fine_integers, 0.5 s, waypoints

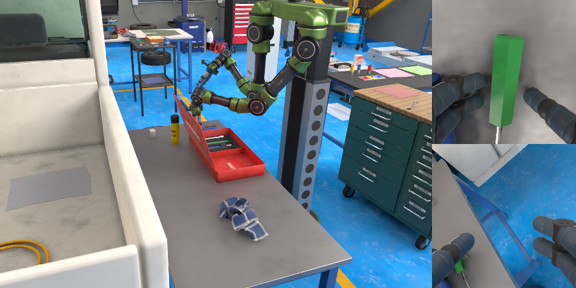R 360 -444 1038, 63 -13 -76, -53 -80 -30, 56, tips 0 -38 145, 12 36 147, -12 36 147. L 465 -245 837, -1 0 -100, -10 -100 0, 38, tips 0 28 146, 12 -27 147, -12 -27 147. Base. Camera 1187 1628 1703, -37 -82 -44, -91 41 2
36044,-44426,103763,-26934,9635,-10374,5650,0,-3778,14540,1151,3581,14695,-1151,3582,14695,46489,-24502,83700,31353,-1536,-133,3769,0,2799,14565,1151,-2687,14651,-1151,-2671,14674,0,0,0

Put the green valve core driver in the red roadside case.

36049,-44437,103758,-26934,9635,-10374,5657,0,-3736,14609,1151,3553,14660,-1151,3553,14660,46505,-24514,83712,31349,-1536,-121,2039,0,1857,14564,1152,-1761,14650,-1151,-1750,14673,2,3,-2
